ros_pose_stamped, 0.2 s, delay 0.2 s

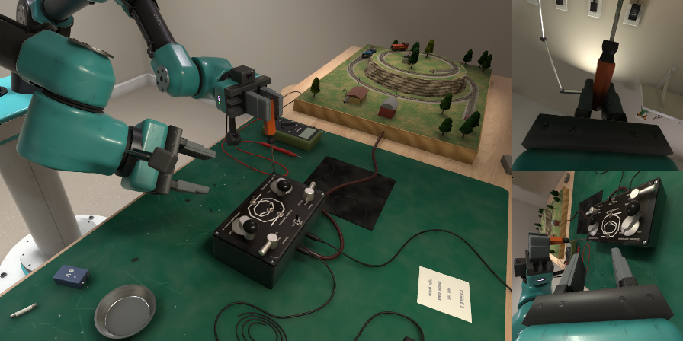R 927 -160 149, 56 66 -50, 25 -71 -66, 44. L 960 3 201, 93 -35 6, 35 94 4, 17. Camera 1196 -489 465, -37 71 -60, 87 49 4
right_pose: {position: {x: 0.9265, y: -0.1599, z: 0.1489}, orientation: {x: -0.866, y: -0.002, z: -0.323, w: 0.382}}
right_gripper: {position: 0.0443}
left_pose: {position: {x: 0.9597, y: 0.0029, z: 0.2006}, orientation: {x: 0.136, y: 0.674, z: -0.118, w: 0.717}}
left_gripper: {position: 0.0172}

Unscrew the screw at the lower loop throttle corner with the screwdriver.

right_pose: {position: {x: 0.9266, y: -0.1601, z: 0.1488}, orientation: {x: -0.865, y: -0.002, z: -0.323, w: 0.383}}
left_pose: {position: {x: 0.9610, y: 0.0053, z: 0.1987}, orientation: {x: -0.013, y: 0.689, z: -0.022, w: 0.725}}
left_gripper: {position: 0.0000}
